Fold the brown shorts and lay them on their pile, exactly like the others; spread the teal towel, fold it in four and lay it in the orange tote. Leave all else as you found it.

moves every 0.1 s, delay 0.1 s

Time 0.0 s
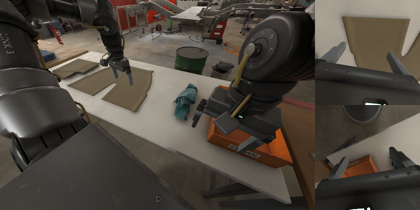C547 R541567284500600500419500559110e595487252 L452586377500600500419500559110e408500337 E536547

hold
E510497
E534491
E568482
E600474
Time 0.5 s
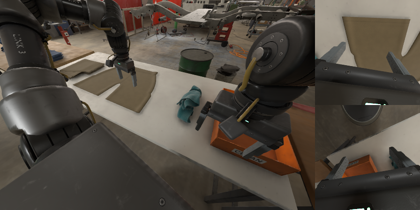C546 R544568281500600500423500564110e596487245 L463587380500600500423500564110e415500343 E540545

E621468
E624467
E609471
E579479
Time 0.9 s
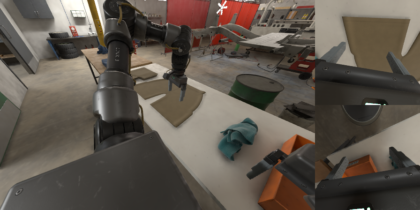C538 R563571254500600500462500592110e593490198 L537590379500600500462500592110e477503369 E568538

hold
hold
hold
hold
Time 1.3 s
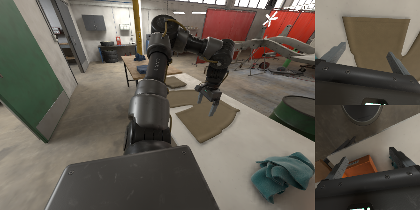C535 R567572240500600500482500598110e584491180 L567591369500600500481500598110e507504370 E580535

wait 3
R500499500 L500498500
R500494500e500495500 L500494500e500495500
R500488500e500488500 L500488500e500488500
R500482499e500481500 L500482499e500482500
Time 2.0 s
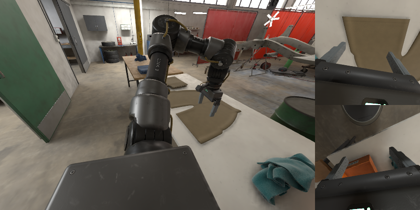C535 R567571240500600500482500598110e584491179 L568590368500600500482500598110e508504370 E580535

R500477499e499478499 L499477499e500478500
R499472499e498475499 L500472500e499475498
R499472500e498475499 L500472500e499474498
R500476500e499477500 L500476500e500477499
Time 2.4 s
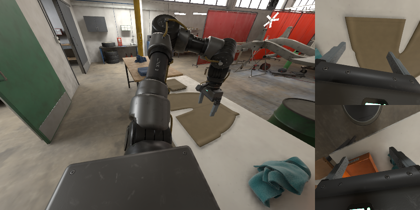C535 R567571240500600500482500598110e583489179 L568590368500600500482500598110e507502370 E580535

R500480500e501479500 L500480499e500479501
R500480500e501479501 L500480500e500479501
R500479500e501478500 L500478500e500478500
R500477500e500478500 L500477500e500478500
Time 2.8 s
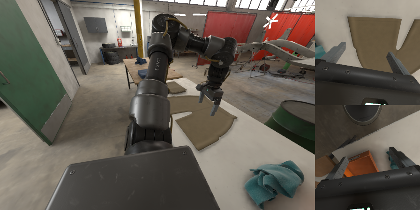C535 R567570240500600500482500598110e583490179 L568589368500600500482500598110e507503370 E580535

R500478499e500478500 L500478499e500478500
R500479499e500478500 L499479499e500478500
R500478500e500478500 L500477500e500478500
R500477500e500478500 L500477500e500478500
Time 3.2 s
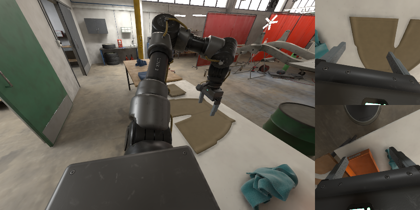C535 R567570240500600500482500598110e583490179 L568589368500600500482500598110e507503370 E580535

R500477500e500478500 L500477500e500478500
R500479499e500478500 L499479500e500478500
R500479500e500478500 L500479500e500478500
R500479500e501479500 L500479500e500479500
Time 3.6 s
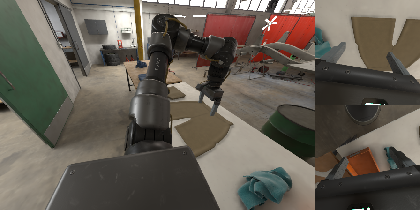C535 R567570240500600500482500598110e583490179 L568589368500600500482500598110e507503369 E580535

R500481500e502480501 L500481500e501480501
R500487500e503483502 L500486500e501483502
R499494500e502490502 L500493499e501491502
R500498500
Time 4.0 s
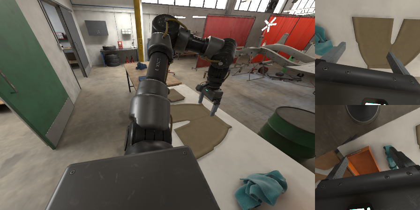C535 R567571240500600500482500598110e584491179 L568590368500600500482500598110e508504370 E580535

hold
hold
L500499500
hold
E496501
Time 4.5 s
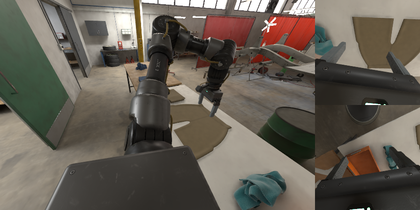C535 R567572240500600500482500598110e584491179 L568591368500600500482500598110e508504370 E580535

E479505
E451513
E417522
E386530
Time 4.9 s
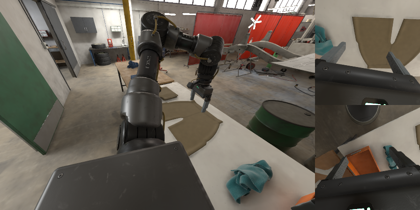C537 R565571247500600500472500596110e589490189 L552590375500600500472500596110e492504370 E574537

E363536
E352539
E354538
E369534
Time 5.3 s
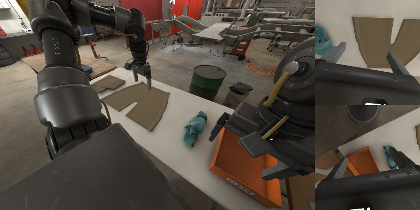C545 R546568280500600500425500566110e596487242 L467587381500600500425500566110e418501345 E542545

E394528
E429519
hold
hold
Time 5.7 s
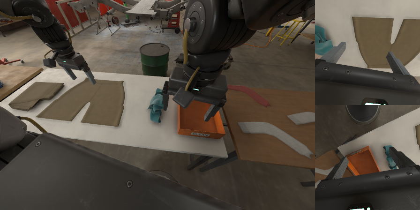C552 R520566295500600500404500529110e582485282 L406585353500600500404500528110e377498300 E517552

hold
hold
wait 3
B500500502
B500500507
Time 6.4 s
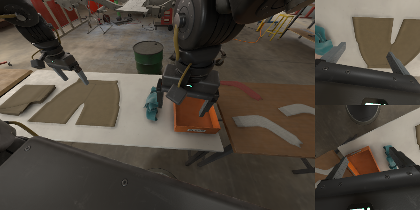C552 R518566296500600500403500525110e580485285 L402585350500600500403500525110e375498296 E515552

B500500515
B500500524
L499500499 B500500531
L498500499 B500500538
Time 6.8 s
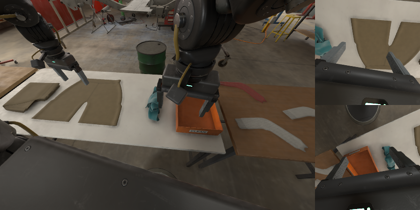C552 R518566295500600500403500525110e580485285 L402584350500600500403500525110e375498296 E515552

B500500545
B500500551
B500500556
R499500499 L499500499 B500500562
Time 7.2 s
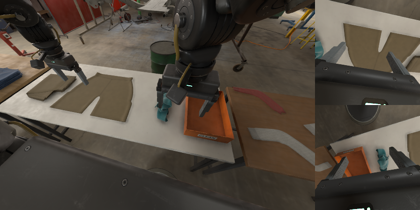C552 R518566295500600500403500525110e580485285 L402585350500600500403500525110e375498296 E515552

B500500568
B500500573
B500500578
B500500580
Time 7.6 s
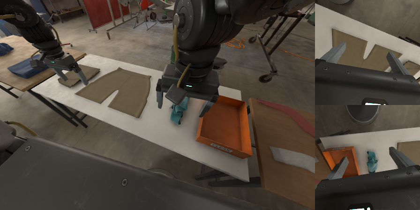C552 R518566295500600500403500525110e578485287 L402585350500600500403500525110e372498292 E515552

L500499499 B500500583
B500500584
B500500586
B500500587
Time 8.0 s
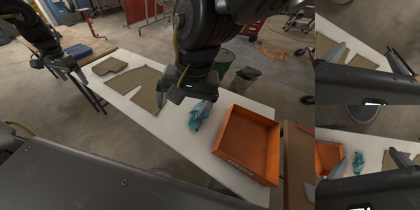C552 R518566295500600500403500525110e580485285 L402585350500600500403500525110e375498296 E515552

B500500588
B500500587
B500500585
B500500583
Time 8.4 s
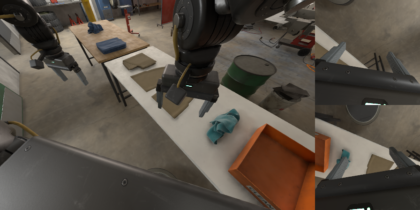C552 R518566295500600500403500525110e578485288 L402585350500600500403500525110e372498292 E515552

B500500581
B500500577
B500500574
B500500569
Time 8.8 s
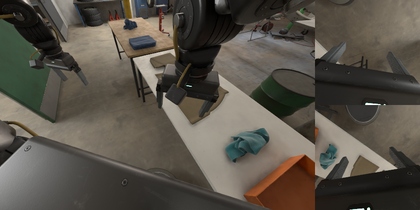C552 R518566295500600500403500525110e580485285 L402585350500600500403500525110e375498296 E515552

B500500564
B500500559
B500500553
L501500500 B500500546
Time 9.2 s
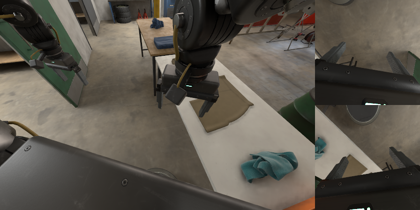C552 R518566295500600500403500525110e580485285 L402585350500600500403500525110e375498296 E515552

L502500500 B500500540
B500500532
R502500500 L502499500 B500500526
B500500517
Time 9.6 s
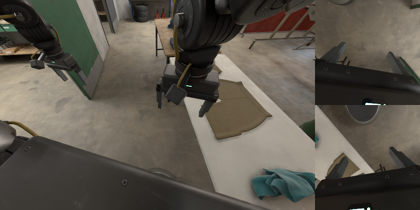C552 R518566295500600500403500525110e580485285 L402585350500600500403500525110e375498296 E515552

L502499501 B500500509
B502500503
B507500501
B516500500
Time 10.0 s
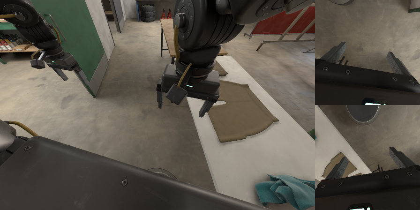C552 R518566295500600500403500525110e581485285 L402584350500600500403500525110e375498297 E515552

B525500499
B534500499
B543500499
B551500500
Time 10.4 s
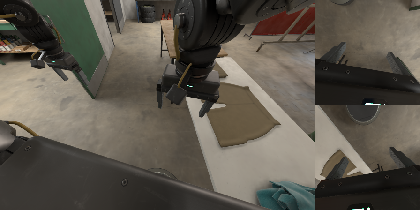C552 R518566296500600500403500525110e581485286 L402584350500600500403500525110e375498297 E515552

B557500500
B561500500
B566500500
B570500500
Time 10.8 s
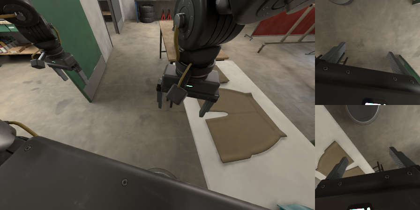C552 R518566295500600500403500525110e580485285 L402584350500600500403500525110e375498297 E515552

B572500500
B572500500
B573500500
B570500500
